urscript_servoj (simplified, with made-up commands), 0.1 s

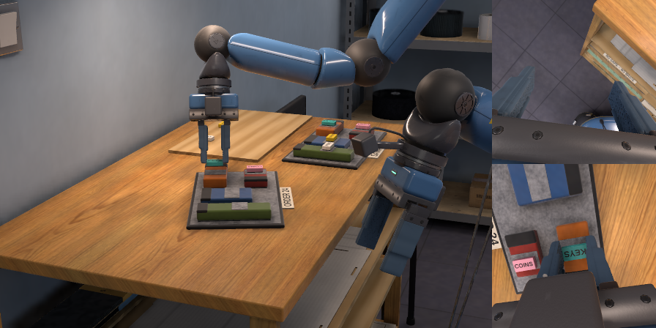R joints 11 31 75 20 -102 -77, 630 -242 63, 12 33 -94, 94 -33 0, 31. L joints 10 10 109 4 -96 160, 558 287 78, 39 1 -92, -17 -98 -8, 94. Torso joints 711. Base. Camera 1029 1104 512, -31 -90 -31, -94 33 -2
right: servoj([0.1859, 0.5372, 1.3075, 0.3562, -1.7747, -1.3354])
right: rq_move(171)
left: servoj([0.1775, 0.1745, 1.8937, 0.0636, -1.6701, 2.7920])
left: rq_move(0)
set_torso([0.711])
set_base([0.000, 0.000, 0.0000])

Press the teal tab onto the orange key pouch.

right: servoj([0.1856, 0.5350, 1.2842, 0.3540, -1.7510, -1.3436])
right: rq_move(204)
set_base([0.000, 0.000, 0.0001])
